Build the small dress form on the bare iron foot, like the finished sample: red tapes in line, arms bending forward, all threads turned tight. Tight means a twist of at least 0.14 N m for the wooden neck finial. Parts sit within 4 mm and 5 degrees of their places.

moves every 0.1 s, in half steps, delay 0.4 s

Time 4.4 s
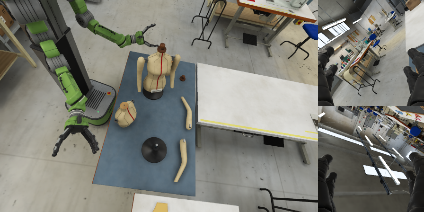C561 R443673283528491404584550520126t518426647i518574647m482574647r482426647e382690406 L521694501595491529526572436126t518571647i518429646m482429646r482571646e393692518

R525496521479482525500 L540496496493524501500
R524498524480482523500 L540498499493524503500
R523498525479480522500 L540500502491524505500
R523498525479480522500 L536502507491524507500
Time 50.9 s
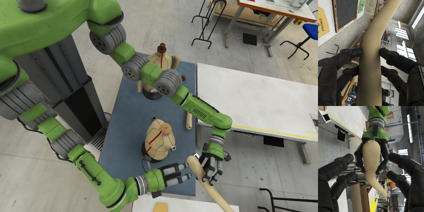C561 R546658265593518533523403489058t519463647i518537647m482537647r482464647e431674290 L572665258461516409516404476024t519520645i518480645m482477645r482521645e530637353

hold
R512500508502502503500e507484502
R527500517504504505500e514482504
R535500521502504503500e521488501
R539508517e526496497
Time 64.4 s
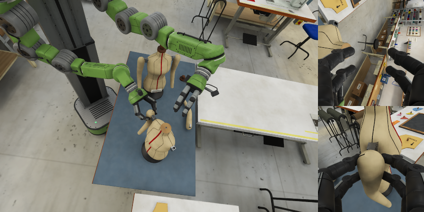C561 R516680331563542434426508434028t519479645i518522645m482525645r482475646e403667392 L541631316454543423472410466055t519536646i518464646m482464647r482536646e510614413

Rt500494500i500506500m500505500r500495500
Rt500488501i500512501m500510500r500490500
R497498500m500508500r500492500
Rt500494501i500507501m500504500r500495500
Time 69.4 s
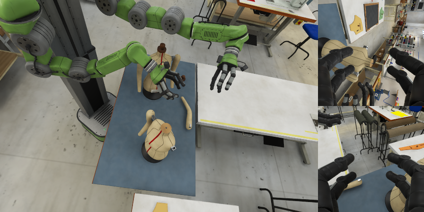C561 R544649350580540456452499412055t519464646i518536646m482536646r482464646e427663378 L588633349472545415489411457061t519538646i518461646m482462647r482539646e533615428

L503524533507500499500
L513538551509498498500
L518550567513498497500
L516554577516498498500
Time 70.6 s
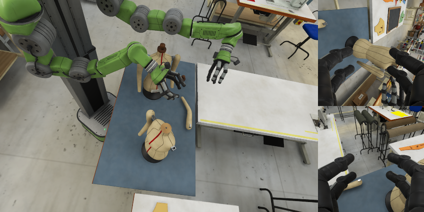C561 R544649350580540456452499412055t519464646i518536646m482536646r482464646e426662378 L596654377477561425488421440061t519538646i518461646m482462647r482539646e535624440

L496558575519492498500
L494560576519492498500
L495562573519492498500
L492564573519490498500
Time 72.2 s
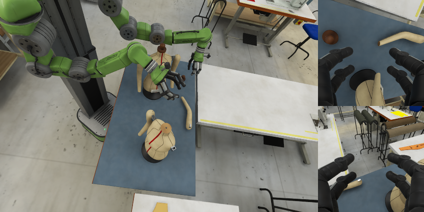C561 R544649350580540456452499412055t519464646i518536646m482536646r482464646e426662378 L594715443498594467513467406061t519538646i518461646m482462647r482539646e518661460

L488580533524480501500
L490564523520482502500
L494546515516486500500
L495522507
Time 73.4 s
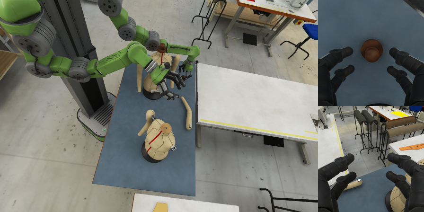C561 R544649350580540456452499412055t519464646i518536646m482536646r482464646e426662378 L590749463500600499541499409061t519538646i518461646m482462647r482539646e513673460

hold
hold
L497514500e509486498
Re500492500 L497534500e512490498
L497538500
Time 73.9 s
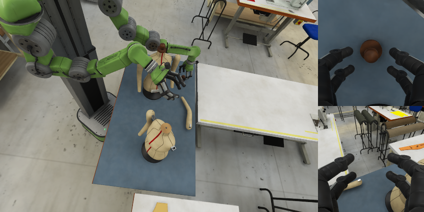C561 R544649350580540456452499412055t519464646i518536646m482536646r482464646e426662378 L590749462500600499541499409061t519538646i518461646m482462647r482539646e514673460

L497534500t500497500i500503500m500503500r500497500
L499524498502498499500t500492500i500508500m500508500r500492500
L496518498t500488500i500512500m500512500r500488500
L496508498t500488500i500512500m500512500r500488500
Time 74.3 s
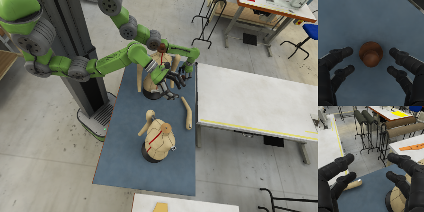C561 R544649350580540456452499412055t519464646i518536646m482536646r482464646e426661378 L590755462500600499541500409061t519538646i518461646m482462647r482539646e515671460

Lt500488500i500512500m500512500r500488500
L497500500t500496499i500505499m500505499r500495499
L497500500t500484494i500523492m500524491r500478492
Rt500497500i500503500m500503500r500497500 L497496500t500472486i500539479m500541478r500462480
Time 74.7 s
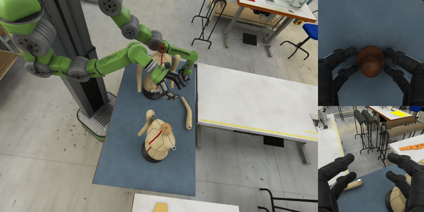C561 R544649350580540456452499412055t519464646i518536646m482536646r482464646e426662378 L590760462500600500542500409044t519529647i518469646m482469647r482531646e517671459

R498500497500496500500t500491500i500509500m500509500r500492500 L497476500t499466482i500546472m500547471r500454472
R493500495500494500500t500486500i500514500m500514500r500486500e496508495 L499452498t499468483i500543474m500544474r500455473
R491502492499492498500t500483500i500517500m500518500r500483500e497514493 L496434498500504503500t498469484m500543475e496488501
R491502492499488498500t500482500i500519500m500519500r500481500e494516492 L497420493496508508500t498470484e507478499
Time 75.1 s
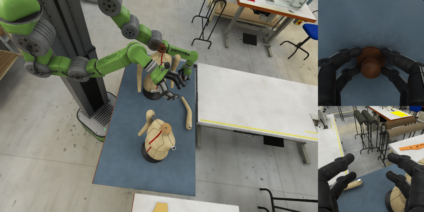C561 R544649350580540456452499412055t519464646i518536646m482536646r482464646e426662378 L590760462500600500542500409029t519522646i518478646m482477645r482523645e517671459

R491504492499488498500t499485500i500519500m500519500r500481500e495518491 L499408486493512513500
R493502495499488498500t499482500i500519500m500518500r500481500e497516493 L504398479491518517500
R496502495499490498500t500489501i500514500m500514500r500486500 L505398471491522520500
R496500498499492498500t500494501r500492500 L507400464489522519500
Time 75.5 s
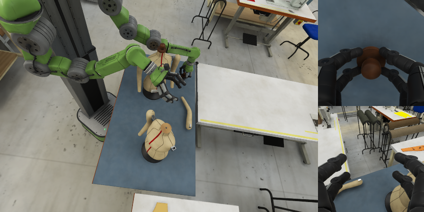C561 R544650349583540460457498410086t519448647i518551647m482551646r482449647e425663377 L590749462499600500540500408025t520520645i518479645m482478645r482522645e515671459

R496500498499496498500t500496500 L508400455490524516500e544426485
L507402448490524513500e544426478
R494496499 L507408441490524510500e538428474
L507412435491524507500e534430473
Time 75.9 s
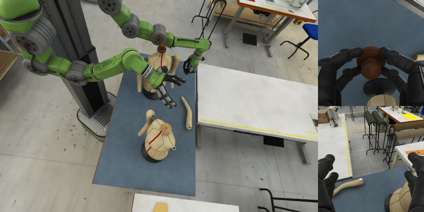C561 R543651348586538466465498407126t518429647i518573647m482572646r482427647e423666375 L591728456487599494527498404025t520520645i518479645m482478645r482522645e521659459

L508418430491524505500e531430465
L511418427491526502500e527428466
L508424424492526499500e521428463
L505430419492524496500e514436460
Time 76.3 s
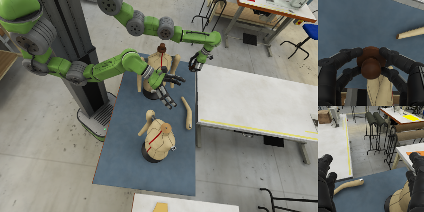C561 R543651348587538467466497406126t518426647i518574647m482574647r482426647e423667375 L594708444477597491509493401025t520520645i518479645m482478645r482522645e530644455

L501432415494524492500e508452455
L497438413495526491500e500464452
L496440411497526487500e496470450
L493444408499526486500e490476449
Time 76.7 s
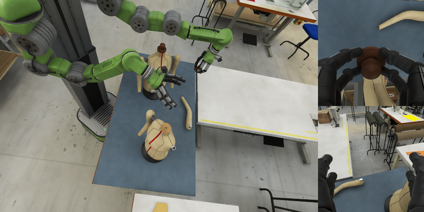C561 R543651348587538467466497406126t518426647i518574647m482574647r482426647e423667375 L597692428475596490490487401025t520520645i518479645m482478645r482522645e535629447

L490446408499526486500e488480446
L489446409499526483500e486482447
Re504498499 L485446407499526480500e479488445
L479448409502526480500e475494443
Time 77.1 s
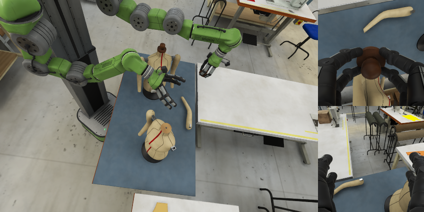C561 R543651348587538467466497406126t518426647i518574647m482574647r482426647e423667375 L597678408481598492470486406025t520520645i518479645m482478645r482522645e535620436

L473448412505526478500i501543474m501544474r501456473
L469450413507526477500i501543474m501544474r501456473
L464454419507526477500i501543474m501544474r501456473
L464458426507524477500i501543474m501544474r501456473
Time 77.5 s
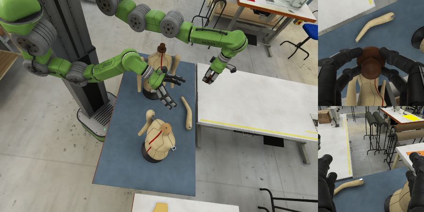C561 R543651348587538467466497406126t518426647i518574647m482574647r482426647e423667375 L596667388492600495450491414025t520520645i518479645m482478645r482522645e531616424

L467466442508518481500i501543474m501544474r501456473
L473474460504512486500i502543474m502544474r501456473
L485488481502508493500i502543474m502544474r502456473
Li502543474m502544474r502456473
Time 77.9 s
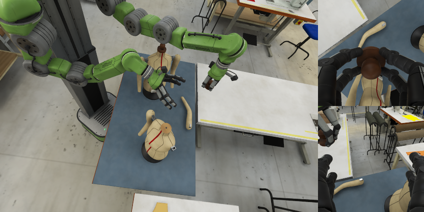C561 R543651348587538467466498406126t518426647i518574647m482574647r482426647e423668375 L590657369509600499433506426025t520520645i518479645m482478645r482522645e524616412

Li502543474m502544474r502456473
Li502543474m502544474r502456473
Li502543474m502544474r502456473
Li502543474m502544474r502456473
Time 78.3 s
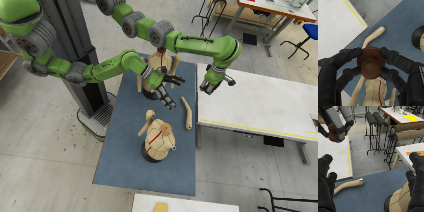C561 R543651348587538467466498406126t518426647i518574647m482574647r482426647e423668375 L587653361518598502428515432025t520520645i518479645m482478645r482522645e519617406

L493498503i502543474m502544474r502456473
Li502543474m502544474r502456473
Li502543474m502544474r502456473
Li502543474m502544475r502456473
Li502543474m502544475r502456473
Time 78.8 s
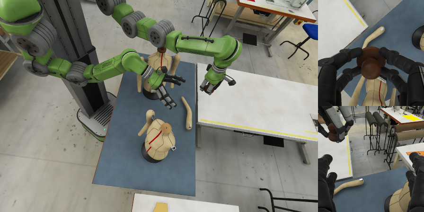C561 R543651348587538467466498406126t518426647i518574647m482574647r482426647e423668375 L587653361518598502428514432025t520520645i518479645m482478645r482522645e519618406

Li502543474m502544475r502456473
R497494500e502494499 L494492502i502543474m502544474r502456473e502500496
R497482500e502482499 L494480502i502543474m502544474r502456473e502486496
R496466501e504470499 L496464501i502543474m502544474r502456473e500466497
R497456502e507466499 L495456504i502543474m502544474r502456473e502458499
R497464502e507468499 L495464504t497470485i502543474m502544474r502456473e502466499
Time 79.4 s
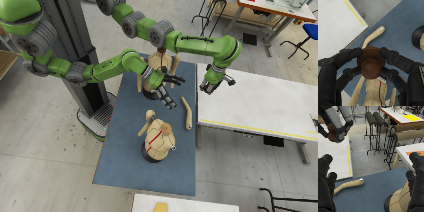C561 R543651348587538467466498406126t518426647i518574647m482574647r482426647e423668375 L587653362518598502428514432025t520520645i518479645m482478645r482522645e518618406

R496470501e504470499 L494470502i502543474m502544474r502456473e502470499
R497472500e502472499 L496472501i503543474m503544474r502456473e502470499
R497472500e503472500 L496472501i503543474m503544474r503456473e502470499
R498474501e502472499 L497472502i503543474m503544474r503456473e502472499
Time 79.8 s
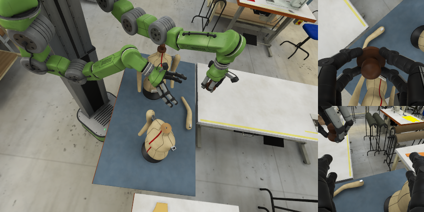C561 R543643348587538467466498406126t518426647i518574647m482574647r482426647e424660375 L587645362518598502428514432025t520520645i518479645m482478645r482522645e519611406

R498484501e497476500 L495484504i503543474m503544474r503456473e499482498
Re499490498 Li503543474m503544474r503456473e502496499
Re500498500 Li503543474m503544474r503456473e500498497
L496498501i503543474m503544474r503456473
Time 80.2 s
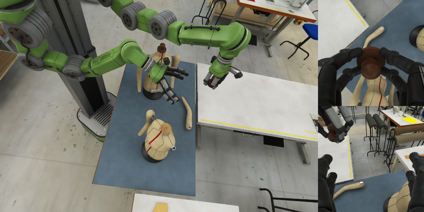C561 R543638348587538467466498406126t518426647i518574647m482574647r482426647e424656375 L587640362518598502428514432025t520520645i518479645m482478645r482522645e519606406

Li503543474m503544474r503456473
Li503543474m503544474r503456473
R496498501 Li503543474m503544474r503456473 B500494500
Li503543474m503544474r503456473 B499484500
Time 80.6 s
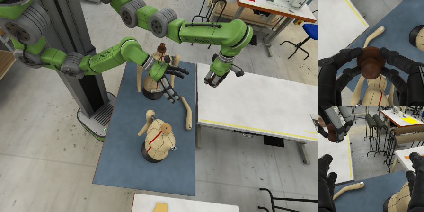C561 R543636348587538467466498406126t518426647i518574647m482574647r482426647e423652375 L587638362518598502428514432025t520520645i518479645m482478645r482522645e519604406

Li503543474m503544474r503456473 B499472501
Li503543474m503544474r503456473 B498461501
Li503543474m503544474r503456473 B498452500
Li503543474m503544474r503456473 B497446500
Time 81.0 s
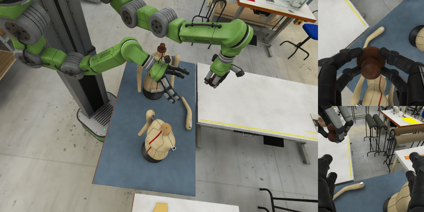C561 R543636348587538467466497406126t518426647i518574647m482574647r482426647e422653374 L587638361518598501428514432025t520520645i518479645m482478645r482522645e518604405

Li503543474m503544474r503456473 B497443501
Li503543474m503544474r503456473 B497443501
Li503543474m503544474r503456473 B498446501
Li503543474m503544474r503456473 B498451500
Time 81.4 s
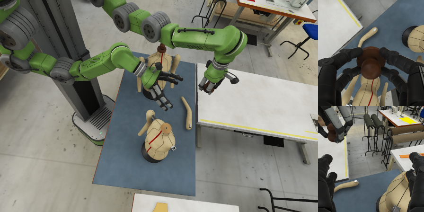C561 R533636335587538467466497406126t518426647i518574647m482574647r482426647e412653362 L577638349518598501428514432025t520520645i518479645m482478645r482522645e508603393

Li503543474m503544474r503456473 B498458500
Li503543474m503544474r503456473 B498468500
Li503543474m503544474r503456473 B499479500
Li503543474m503544474r503456473 B500491500
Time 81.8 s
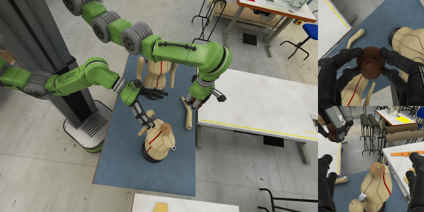C561 R516636315587538468466498406126t518426647i518574647m482574647r482426647e397653343 L560638329518598502428515432025t520520645i518479645m482478645r482522645e492604374

Li503543474m503544474r503456473
Li503543474m503544474r503456473
Li503543474m503544474r503456473
Li503543474m503544474r503456473
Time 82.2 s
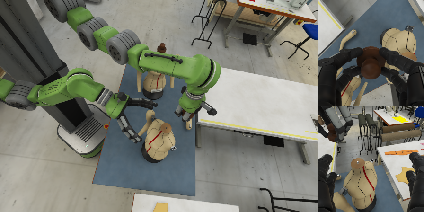C561 R507636303587538468466498406126t518426647i518574647m482574647r482426647e387653331 L550638317518598502428515432025t520520645i518479645m482478645r482522645e483604362

Li503543474m503544474r503456473
Li503543474m503544474r503456473
Li503543474m503544474r503456473
Li503543474m503544474r503456473
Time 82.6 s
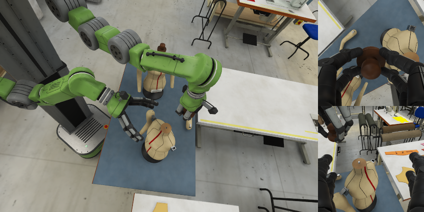C561 R508636305587538468466497406126t518426647i518574647m482574647r482426647e387653331 L552638319518598502428514432025t520520645i518479645m482478645r482522645e483604362

Li503543474m503544474r503456473
L498500504i504543474m504544474r503456473
R498506497500494500500 L493500495500500503500i504543474m504544474r503456473
R494516487501484502500 L485502484501500504500i504543474m504544474r503456473
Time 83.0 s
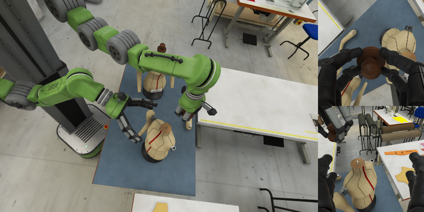C561 R507636304587538468466498406126t518426647i518574647m482574647r482426647e387653331 L551638317518598502428514432025t520520645i518479645m482478645r482522645e483604362

R491534479500474503500 L477504475502502506500i504543474m504544474r504456473
R489552473500468503500 L471508470502502509500i504543474m504544474r504456473
R488570472501466502500 L465512469500500510500i504543474m504544474r504456473
R487586474501464502500 L460516473500500510500i504543474m504544474r504456473
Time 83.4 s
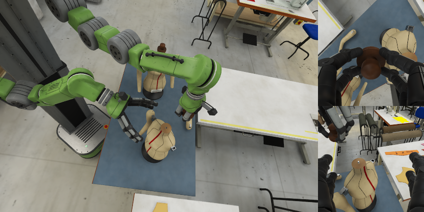C561 R508637304587538469468497405126t518426647i518574647m482574647r482426647e387653330 L551638318517599502428513432025t520520645i518479645m482478645r482522645e483603362

R490594478501464502500 L455520479500502510500i504543474m504544474r504456473
R491600479503464500500 L452524487497502510500i504543474m504544474r504456473
R493602482503466500500e505514483 L455526495i504543474m504544474r504456473e484544500
R497604487502466499500e507502487 L460524501498500504500i504543474m504544474r504456473e486542501
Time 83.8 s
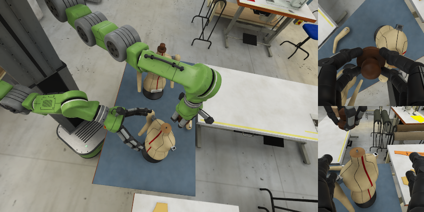C561 R506648299591540489490497401126t518426647i518574647m482574647r482426647e382656327 L546641311510599503427510432025t520520645i518479645m482478645r482522645e482597359

R503604490502466499500 L467518503498500504500i504543474m504544474r504456473
R508602491503466498500 L475516504498500504500i504543474m504544474r504456473
R516600495502468496500 L487510506i504543474m504544474r504456473
R524594498502468496500 Li504543474m504544474r504456473
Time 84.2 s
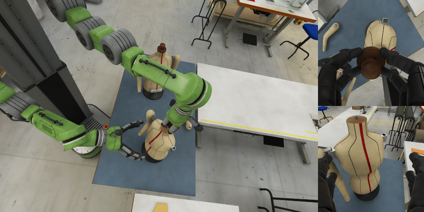C561 R505670295590541514516499401126t518426647i518574647m482574647r482426647e381661322 L537646307505600502426505433025t520520645i518479645m482478645r482522645e478601357

R527570502502472496500 Li504543474m504544474r504456473
R524544504500480497500 Lt497471485i504543474m504544474r504456473
R512522506499490498500 Li504543474m504544474r504456473
L494496505i504543474m504544474r504456472
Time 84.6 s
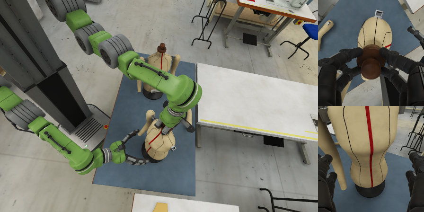C561 R507694293584538538541500409126t518426647i518574647m482574647r482426647e390663313 L532650307503600501426503433025t520520645i518479645m482478645r482522645e476606358

Re503514498 Li504543474m504544474r504456472
Re502512499 Li504543474m504544474r504456472
Li504543474m504544474r504456473
Li504543474m504544474r504456473
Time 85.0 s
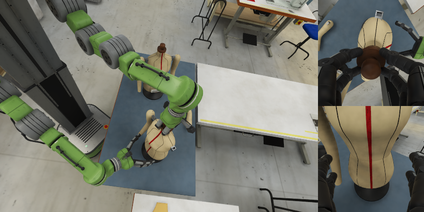C561 R512705294578536551555500416126t518426647i518574647m482574647r482426647e401661305 L532650307502600501426502433026t519521645i518479645m482478645r482522645e476606359

Li504543474m504544474r504456473
Li504543474m504544474r504456472
Li504543474m504544474r504456472
L495500507i504543474m504544474r504456472
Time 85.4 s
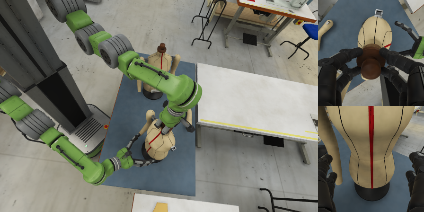C561 R511705294578536551555500416126t518426647i518574647m482574647r482426647e401663305 L532649307502600501426502433026t519521645i518479645m482478645r482522645e476606358

Li504543474m504544474r504456472
Li504543474m504544474r504456472
Li504543474m504544474r504456472
Li504543474m504544474r504456472
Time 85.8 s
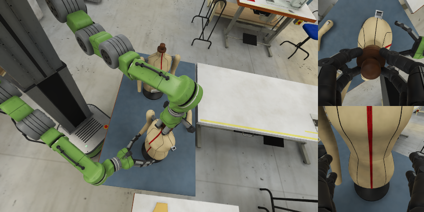C561 R512705294578536551555500416126t518426647i518574647m482574647r482426647e401663305 L532650307502600501426502433026t519521645i518479645m482478645r482522645e476606358

R504502505 L497500502498500501500t498475489i505537480m505539480r504461479
R516508513 L496506501498500504500t498479492i505532485m505533485r505467484
R527512522 L496508501498500504500t498482493i505528487m505529487r505470486
R534514527500500500500 L496508501t498484494i505525490m505526490r505473488
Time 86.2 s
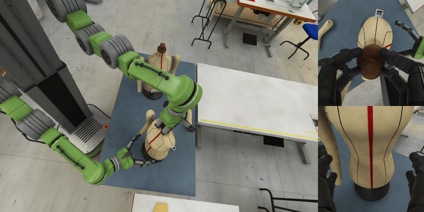C561 R512705294578536551555500416126t518426647i518574647m482574647r482426647e401663305 L532650307502600501426502433026t519521645i518479645m482478645r482522645e476607359

R534516527 L497508502498500501500t498485495i505523491m505524491r505475490
R534514527 L497506502t498486495i505521492m505522492r505476490
R533514525t500505500i500495500m500495500r500505500 L495504504t498487495i505520492m505522492r505477491
R527512522t500511500i500490500m500489500r500510500 L495506504i506519492m506521492r505478491
